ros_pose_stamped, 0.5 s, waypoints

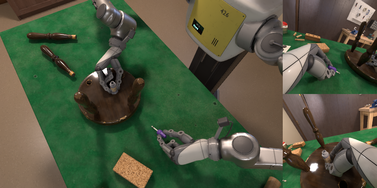R 574 3 43, 14 76 -64, 99 -17 1, 3, tips 17 40 132, 18 69 135, 7 48 68, -11 46 60. L 528 246 37, 9 -81 -59, -99 -11 0, 2, tips 16 -38 134, 17 -63 136, 7 -48 68, -11 -47 60. Camera 698 327 640, -29 -37 -88, -83 56 4
right_pose: {position: {x: 0.5744, y: 0.0029, z: 0.0432}, orientation: {x: -0.690, y: -0.584, z: -0.330, w: 0.271}}
right_gripper: {position: 0.0028}
right_thumb: {thumb_x: 0.0170, thumb_y: 0.0399, thumb_z: 0.1316}
right_index: {index_x: 0.0182, index_y: 0.0692, index_z: 0.1350}
right_middle: {middle_x: 0.0074, middle_y: 0.0484, middle_z: 0.0678}
right_ring: {ring_x: -0.0109, ring_y: 0.0464, ring_z: 0.0601}
left_pose: {position: {x: 0.5282, y: 0.2462, z: 0.0371}, orientation: {x: 0.663, y: -0.595, z: 0.339, w: 0.304}}
left_gripper: {position: 0.0017}
left_thumb: {thumb_x: 0.0164, thumb_y: -0.0377, thumb_z: 0.1342}
left_index: {index_x: 0.0170, index_y: -0.0628, index_z: 0.1358}
left_middle: {middle_x: 0.0072, middle_y: -0.0484, middle_z: 0.0677}
left_ring: {ring_x: -0.0107, ring_y: -0.0468, ring_z: 0.0603}

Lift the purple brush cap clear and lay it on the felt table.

right_pose: {position: {x: 0.5748, y: 0.0037, z: 0.0328}, orientation: {x: -0.695, y: -0.581, z: -0.325, w: 0.272}}
right_gripper: {position: 0.0000}
right_thumb: {thumb_x: 0.0218, thumb_y: 0.0777, thumb_z: 0.1101}
right_index: {index_x: 0.0264, index_y: 0.0235, index_z: 0.1089}
right_middle: {middle_x: 0.0074, middle_y: 0.0486, middle_z: 0.0681}
right_ring: {ring_x: -0.0108, ring_y: 0.0456, ring_z: 0.0607}
left_pose: {position: {x: 0.5287, y: 0.2538, z: 0.0192}, orientation: {x: 0.663, y: -0.595, z: 0.339, w: 0.304}}
left_gripper: {position: 0.0000}
left_thumb: {thumb_x: 0.0164, thumb_y: -0.0437, thumb_z: 0.1322}
left_index: {index_x: 0.0180, index_y: -0.0567, index_z: 0.1337}
left_middle: {middle_x: 0.0072, middle_y: -0.0484, middle_z: 0.0693}
left_ring: {ring_x: -0.0107, ring_y: -0.0456, ring_z: 0.0625}
